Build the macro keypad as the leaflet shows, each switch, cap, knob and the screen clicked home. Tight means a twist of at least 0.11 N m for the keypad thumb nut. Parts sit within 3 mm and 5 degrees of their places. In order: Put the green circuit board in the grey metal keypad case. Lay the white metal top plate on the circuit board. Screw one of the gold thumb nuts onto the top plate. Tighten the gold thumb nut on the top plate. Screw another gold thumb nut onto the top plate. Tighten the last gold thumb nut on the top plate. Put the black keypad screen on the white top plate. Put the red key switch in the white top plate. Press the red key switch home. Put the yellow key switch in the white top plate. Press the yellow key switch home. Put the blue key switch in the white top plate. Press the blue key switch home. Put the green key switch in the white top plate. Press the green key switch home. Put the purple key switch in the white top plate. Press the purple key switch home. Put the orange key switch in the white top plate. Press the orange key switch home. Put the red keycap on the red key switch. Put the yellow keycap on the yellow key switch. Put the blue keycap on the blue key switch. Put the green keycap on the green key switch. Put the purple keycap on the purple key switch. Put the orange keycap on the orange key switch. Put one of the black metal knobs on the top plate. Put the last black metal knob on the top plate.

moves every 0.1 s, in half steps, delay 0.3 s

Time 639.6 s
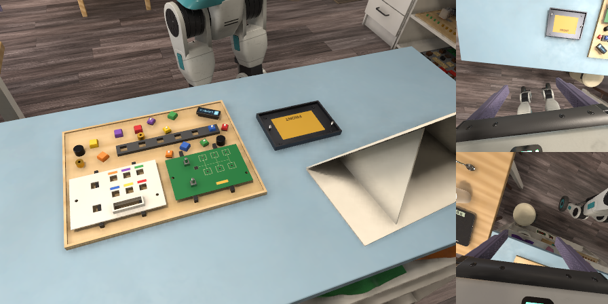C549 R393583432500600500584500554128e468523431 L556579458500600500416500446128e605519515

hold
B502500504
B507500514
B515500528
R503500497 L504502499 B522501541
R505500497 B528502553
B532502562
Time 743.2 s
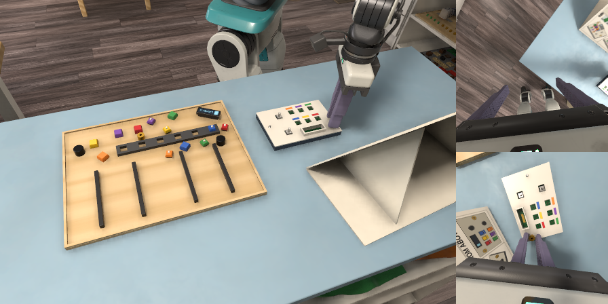C549 R563629389500600500502500600021e587514442 L628579477500600500458500409128e638519551

hold
hold
R500500500500502500479
hold
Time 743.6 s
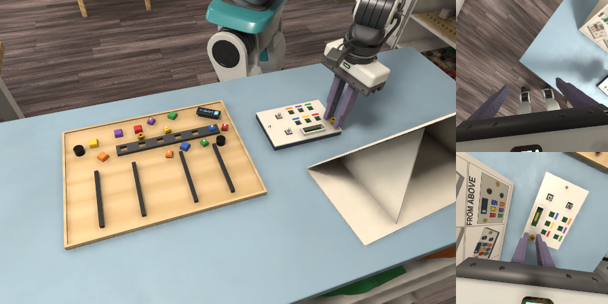C549 R563629389500600500447500585021e587513442 L628579477500600500458500409128e638519551

hold
hold
hold
hold
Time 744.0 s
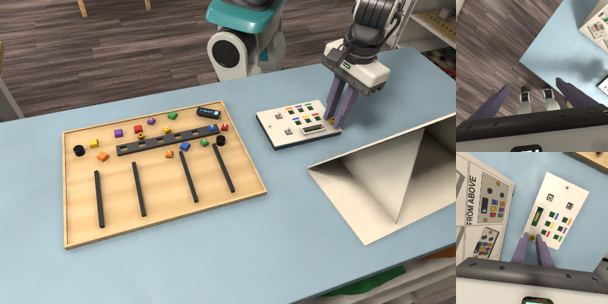C549 R563629389500600500448500585021e587513442 L628579477500600500458500409128e638519551

R500500500500522500500
R500500500500564500500
R500500500500594500500
R500500500500604500500
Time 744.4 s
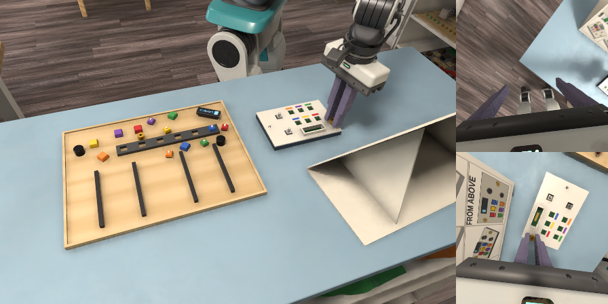C549 R563629389500600500449500586014e587513442 L628579477500600500458500409128e638519551

R500500500500604500500
R500500500500604500500e500498500
R500500500500602500500
R500500500500604500500
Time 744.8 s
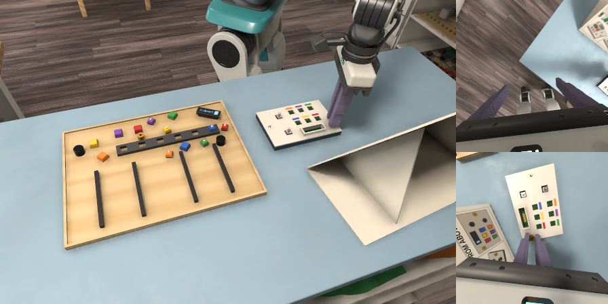C549 R563629389500600500515500599015e587514443 L628579477500600500458500409128e638519551

R500500500500604500500
R500500498500604500500
R500500498500582500500
R500500500500548500500
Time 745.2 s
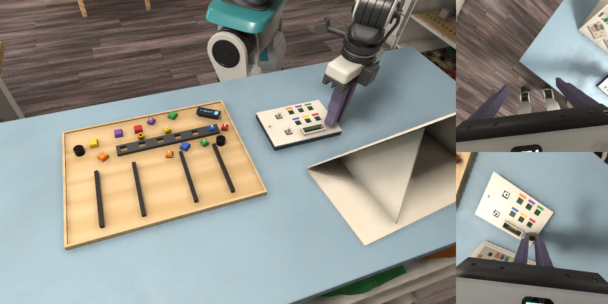C549 R563629389500600500580500560015e587514443 L628579477500600500458500409128e638519551

R498500500500520500500
hold
hold
R498500500500502500510
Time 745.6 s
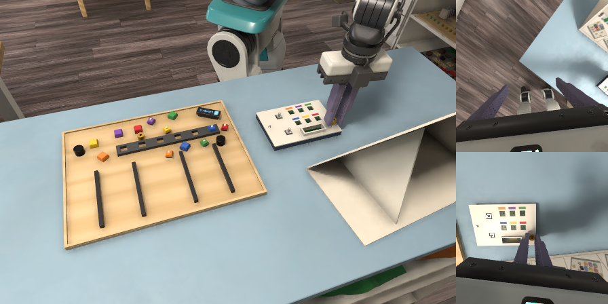C549 R563628389500600499599500514015e588515444 L628579477500600500458500409128e638519551

R498500500500502500507
hold
hold
R502496500
R500478500
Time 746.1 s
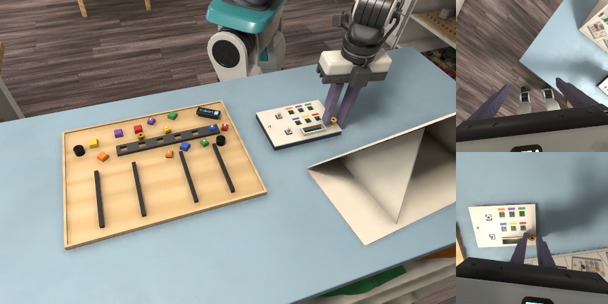C549 R563628389500600499599500512025e588515444 L628579477500600500458500409128e638519551

R494458499500496500504e494468508
R477452499500482500500e490462500
R460456497500466502500e485466487
R443472492502448502500e483474471
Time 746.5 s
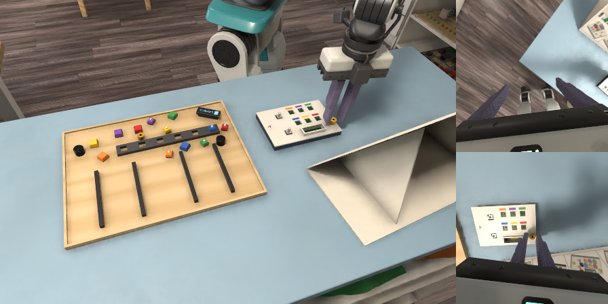C549 R563625389500600499599500513022e587514444 L628579477500600500458500409128e638519551

R430488491500436500500
R423496493500432500500
R422498491500432500500
R422498491500432500500
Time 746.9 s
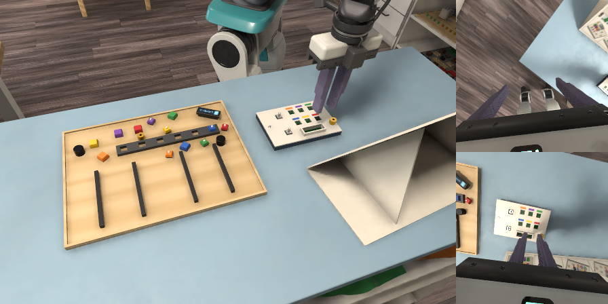C549 R553617388500600500591500542026e584506442 L628580477500600500458500409128e638519551

R422498491500430502500
R420498491498430502500
R422498491498430500500e458494442
R422500491500430500500e456494442
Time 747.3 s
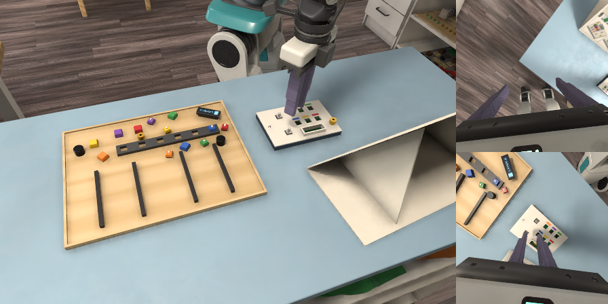C549 R536617386501600500558500581026e579504430 L628579477500600500458500409128e638519551

R422500491500432502500e453498445
R422500491500432502500e451502447
R422502491498430500500
R422502491498430500500
